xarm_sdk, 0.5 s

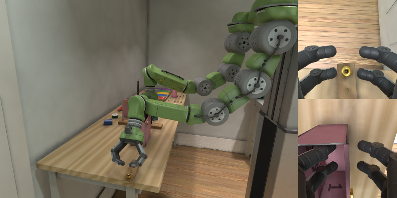R 548 -60 118, 0 0 -100, -100 2 0, 31, tips 19 -24 147, 18 23 146, -18 23 146, -18 -24 146. L 571 358 65, 5 60 -80, 100 -10 -1, 29, tips 19 23 130, 18 -23 131, -18 -23 131, -18 23 130. Base. Camera 403 958 487, 14 -96 -25, -99 -15 2
right.set_servo_cartesian([548.1, -59.6, 118.2, -179.8, 0.0, -91.3])
right.set_gripper_position(210)
right.move_thumb(18.6, -23.8, 146.6)
right.move_index(18.4, 23.3, 146.2)
right.move_middle(-18.4, 23.3, 146.1)
right.move_ring(-18.4, -23.9, 146.5)
left.set_servo_cartesian([570.9, 358.3, 65.5, -179.6, -37.3, 84.1])
left.set_gripper_position(198)
left.move_thumb(18.6, 22.8, 130.4)
left.move_index(18.4, -22.6, 130.6)
left.move_middle(-18.4, -23.0, 130.6)
left.move_ring(-18.4, 22.5, 130.3)
base.move(0.0, 0.0, 0.0)

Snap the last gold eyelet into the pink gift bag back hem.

right.set_servo_cartesian([548.3, -59.7, 146.6, -179.8, 0.0, -91.3])
right.set_gripper_position(212)
right.move_index(18.4, 23.7, 146.3)
right.move_middle(-18.4, 23.5, 146.2)
right.move_ring(-18.4, -23.5, 146.0)
left.set_servo_cartesian([570.8, 358.1, 65.8, -179.7, -37.3, 84.1])
left.set_gripper_position(199)
left.move_index(18.4, -22.8, 130.7)
left.move_middle(-18.4, -22.4, 130.7)
base.move(0.1, 0.1, 0.0)
